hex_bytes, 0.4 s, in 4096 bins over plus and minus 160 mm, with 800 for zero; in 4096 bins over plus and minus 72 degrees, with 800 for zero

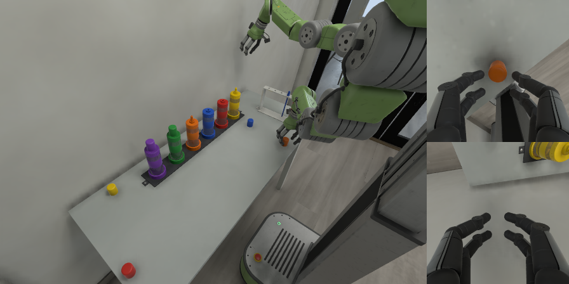R 200 432 1225, -30 92 26, -71 -3 -70, 23, tips 19 -19 146, 18 19 146, -18 19 146, -18 -20 146. L 392 710 774, 0 100 0, 100 0 9, 47, tips 18 32 147, 18 -32 147, -18 -31 147, -18 31 146. Base. Camera 1507, 2 69 73, 100 -2 0

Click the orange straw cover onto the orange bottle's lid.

800800800800800800D128008008008008008008008008008008008007FB7FF84E800800800A04800800800800800800800800800800800800800800800
